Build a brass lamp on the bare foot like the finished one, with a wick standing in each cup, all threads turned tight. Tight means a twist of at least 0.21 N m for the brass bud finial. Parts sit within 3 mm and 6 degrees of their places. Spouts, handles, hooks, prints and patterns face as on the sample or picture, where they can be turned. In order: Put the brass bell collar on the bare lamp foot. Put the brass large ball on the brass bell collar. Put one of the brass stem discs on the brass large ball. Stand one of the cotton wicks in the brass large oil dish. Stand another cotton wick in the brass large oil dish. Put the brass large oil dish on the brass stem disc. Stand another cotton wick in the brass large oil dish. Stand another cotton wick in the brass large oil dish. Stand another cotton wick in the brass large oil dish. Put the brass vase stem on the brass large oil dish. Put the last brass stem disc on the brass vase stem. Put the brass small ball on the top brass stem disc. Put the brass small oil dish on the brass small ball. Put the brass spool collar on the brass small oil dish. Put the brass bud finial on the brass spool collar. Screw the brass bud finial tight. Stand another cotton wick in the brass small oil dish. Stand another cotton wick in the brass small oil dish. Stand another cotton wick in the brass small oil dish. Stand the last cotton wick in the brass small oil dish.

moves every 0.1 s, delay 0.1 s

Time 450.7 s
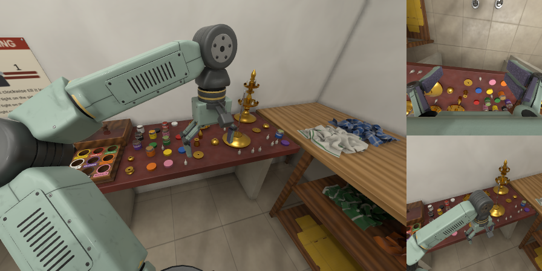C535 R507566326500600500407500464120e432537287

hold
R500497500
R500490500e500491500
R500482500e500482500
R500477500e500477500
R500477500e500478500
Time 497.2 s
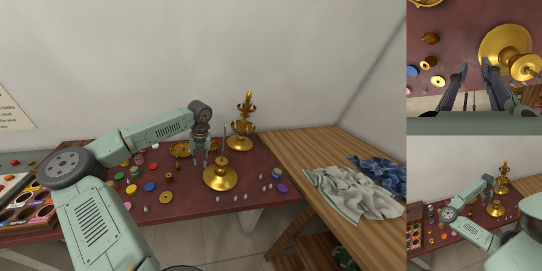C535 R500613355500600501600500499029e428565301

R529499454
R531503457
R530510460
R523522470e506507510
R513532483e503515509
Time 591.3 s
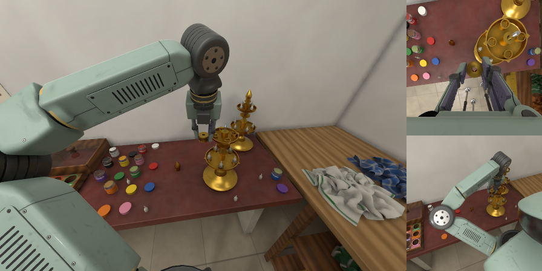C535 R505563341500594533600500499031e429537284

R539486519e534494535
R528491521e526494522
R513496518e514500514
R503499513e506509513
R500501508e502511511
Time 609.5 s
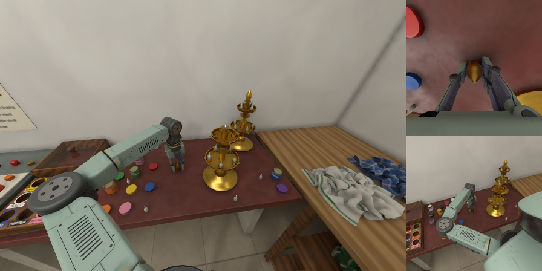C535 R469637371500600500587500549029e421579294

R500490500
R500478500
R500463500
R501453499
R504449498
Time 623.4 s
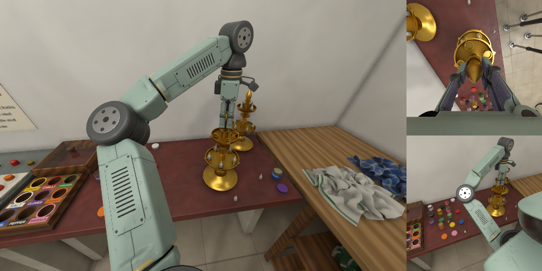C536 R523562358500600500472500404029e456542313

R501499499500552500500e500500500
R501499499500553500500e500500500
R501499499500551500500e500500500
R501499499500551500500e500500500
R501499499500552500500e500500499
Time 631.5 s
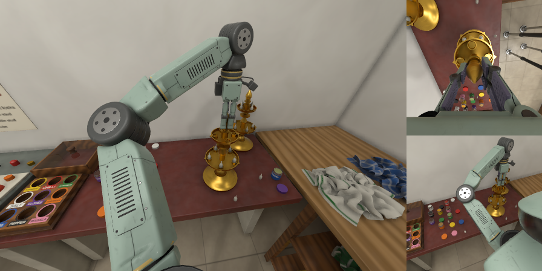C536 R523563358500600500492500400029e456543314

R501499499500552500500e500500500
R501499499500551500500e500500500
R501499499500552500500e500500500
R500499499500551500500e500500500
R500499499500552500500e500500500
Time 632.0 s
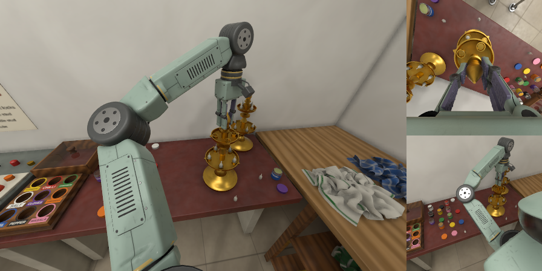C536 R523563358500600500413500451029e456543314

R500499499500552500500e500499499
R500499499500551500500e500499499
R500499499500552500500e500500500
R500499499500552500500e500500500
R500499499500547500500e500499500
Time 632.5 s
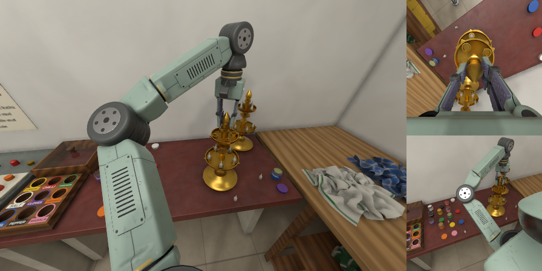C536 R523562358500600500411500546029e456543314

R500499499500530500500
hold
hold
hold
R500499500500500500510
hold
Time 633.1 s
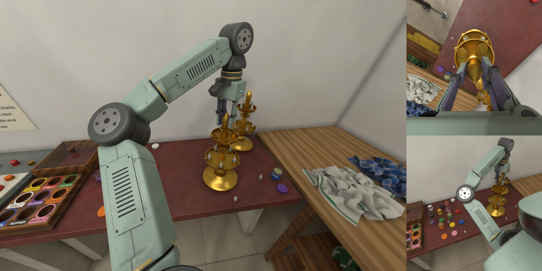C536 R523563358500600500434500575029e456543314

hold
hold
hold
hold
R500500500500498500500
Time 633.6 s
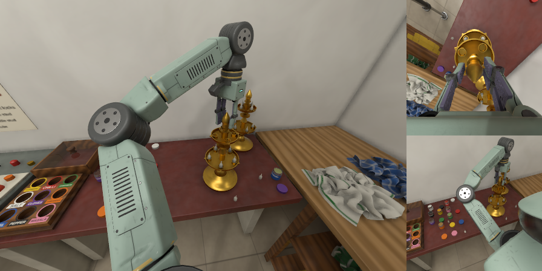C535 R523562358500600500434500575039e456543314

R500501500500494500500
R500501500500482500500
R500500500500464500500
R500500500500452500500e498483488
R500500500500450500500
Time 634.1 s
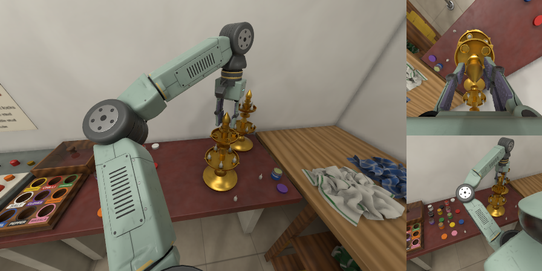C535 R523563358500600500410500544039e456541313

R500500500500449500500
R500500500500449499500e499495495
R500500500500450499500
R500500500500450500500e500500500
R500499500500449500500e500503503
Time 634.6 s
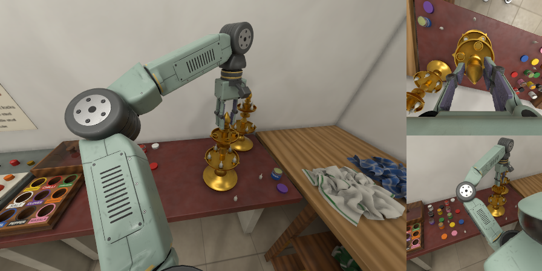C536 R523563358500600500413500450039e456534308

R500500500500449500500e499502501
R500501500500449500500e500499499
R500500500500450500500e500498499
R500500500500450500500e500502502
R500500500500449500500e500499499
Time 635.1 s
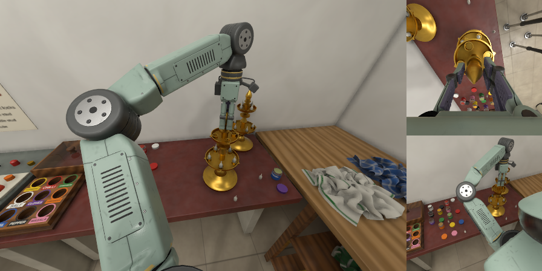C535 R523563358500600500492500400039e455535308

R500500500500450500500e500500500
R500499500500448500500e500499499
R500500500500449500500e500502501
R500500500500449500500e500499499
R500500500500449500500e500500500
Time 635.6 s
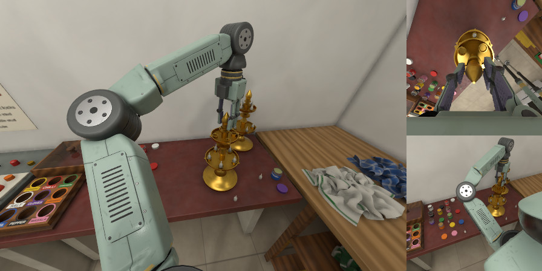C535 R523563358500600500577500437039e456535308

R500500500500448500500e499501500
R500501500500449500500e500500500
R500500500500449500500e500502502
R500500500500450500500e500499500
R500500500500450500500e500500500
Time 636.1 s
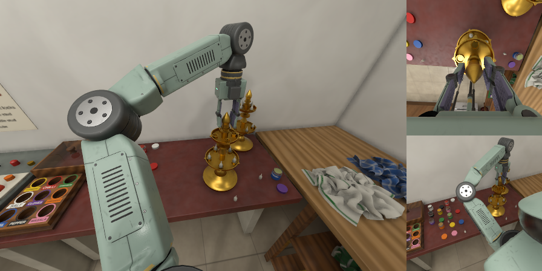C535 R523563358500600500596500529039e455535308

R500500500500449500500e500500499
R500500500500450500500e500502501
R500500500500449500500e500498499
R500500500500449500500e500499500
R500500500500448500500
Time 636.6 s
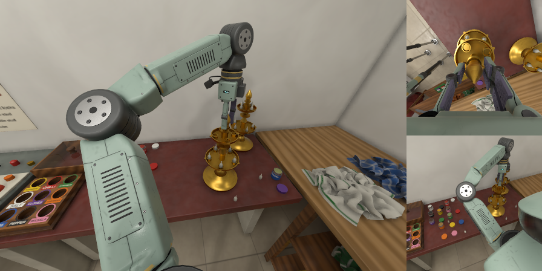C536 R523563358500600500531500595039e455535308

R500500500500449500500e501489492
R500499499500461500500
R500500500500482500500
R500500500500495500500e500502501
R500500500
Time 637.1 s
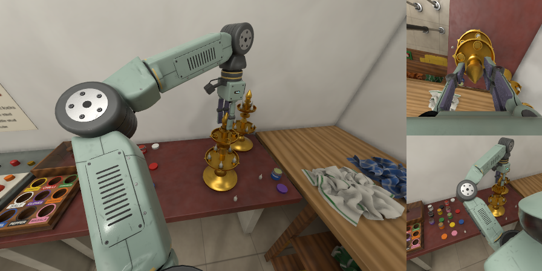C535 R523563358500600500466500594039e456531305

R500500500500500500479
hold
R500500500
hold
hold
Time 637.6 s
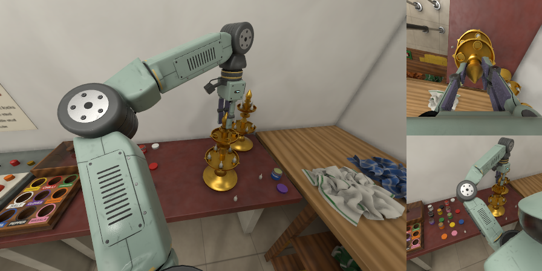C536 R523563358500600500466500594030e456531306

hold
hold
hold
R500500500500522500500
R500500500500544500500
R500500500500550500500
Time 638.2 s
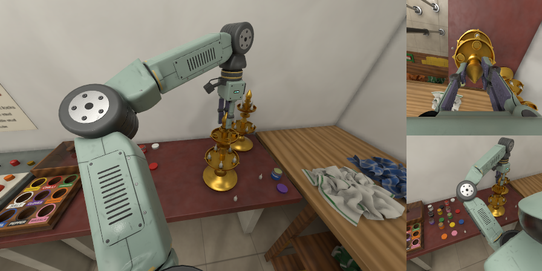C535 R523563358500600500480500598029e456533307

R500500500500551500500
R500500500500551500500e501519513
R500500500500551500500
R500500500499551500500e502511508
R500500500499552500500e501504503
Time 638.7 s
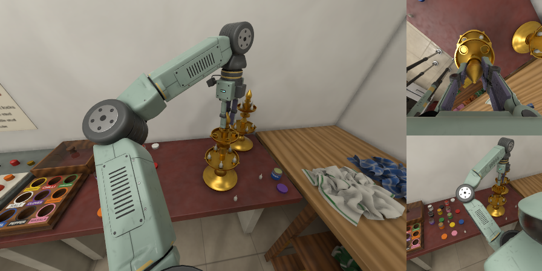C536 R523562358500600500569500572029e456542313

R501500500500551500500e501500501
R501500500500552500500e500500500
R501500500500552500500e501499500
R501500500500552500500e501499500
R501500500500552500500e500500500
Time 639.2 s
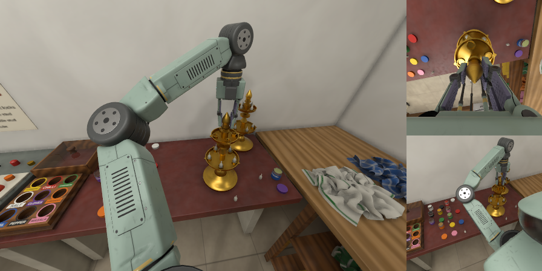C535 R523563358500600500598500482029e456543314

R501500500500552500500e500500500
R501500500500551500500e501499500
R501500500500552500500e501499500
R501500499500552500500e500500500
R501500499500552500500e500500500
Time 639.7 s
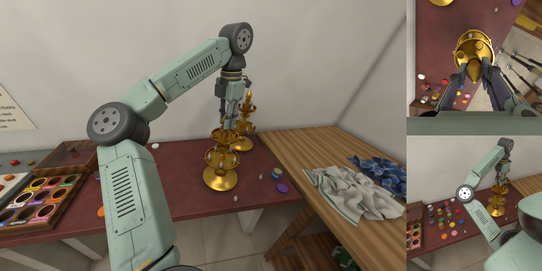C535 R523563358500600500540500408029e456543314

R501500499500552500500e500500500
R501500499500552500500e500500500
R501499499500552500500e500500500
R501499499500551500500e500500500
R501499499500552500500e501499500
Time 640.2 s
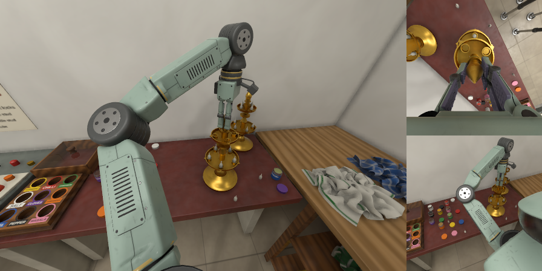C536 R523563358500600500446500416029e456543314

R501499499500552500500e500499499
R500499499500552500500e500499499
R500499499500551500500e500500500
R500499499500553500500e499500500
R500499499500552500500e500499500
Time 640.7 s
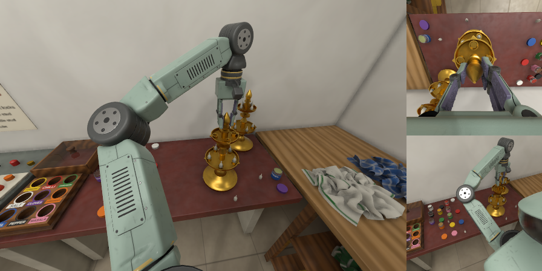C536 R523563358500600500400500498029e456543314

R500499499500550500500e500500499
R500499499500549500500e500500499
R500499499500531500500
hold
hold
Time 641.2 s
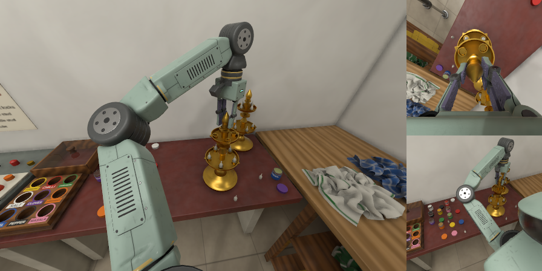C536 R523563358500600500433500574029e456543314

hold
R500499499500500500510
hold
hold
hold
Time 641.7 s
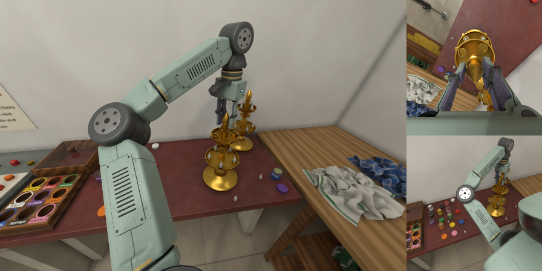C535 R523562358500600500434500575037e456543314

hold
hold
R500500501500498500500
R500501501500494500500
R500501500500482500500
R500500499500464500500
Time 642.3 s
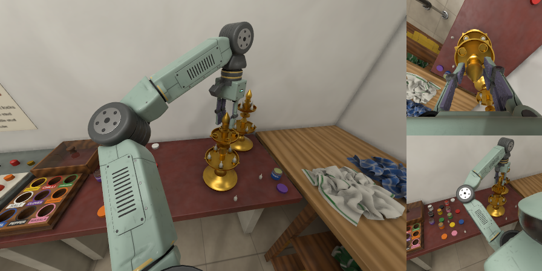C535 R523563358500600500431500572039e456543314

R500500500500454500500e497483488
R500500500500450500500
R500500500500449500500
R500500500500448500500e499493494
R500500500500449500500e499498497
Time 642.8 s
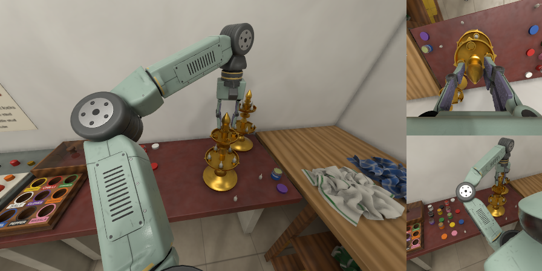C535 R523563358500600500400500497039e456535309

R500500500500449500500e499502500
R500500500501449500500e499499499
R500500500501450500500e499500500
R500500500500448500500e500502501
R500500500500449499500e500501501
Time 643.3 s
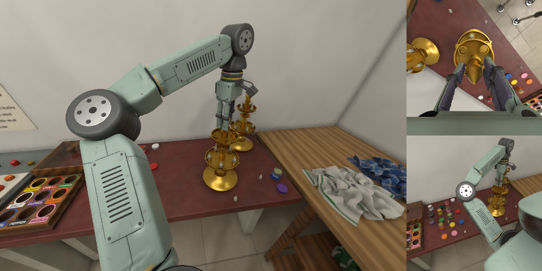C535 R523563358500600500446500416039e455535308

R500500500500451500500e500499499
R500500500500450500500e501499499
R500500500500449500500e500502501
R500500500500449500500e500499499
R500500500500450500500e500500500
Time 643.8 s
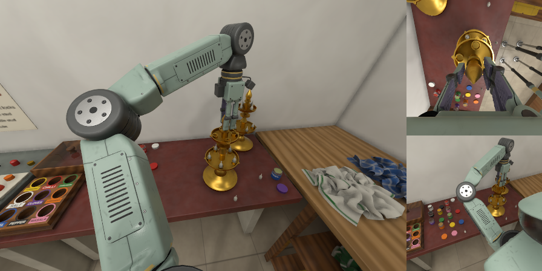C535 R523563358500600500539500408039e455535308

R500500500500449500500e500499500
R500500500500449500500e499502501
R500500500500448500500e500498499
R500500500500450500500e500500500
R500500500500449500500e500501501
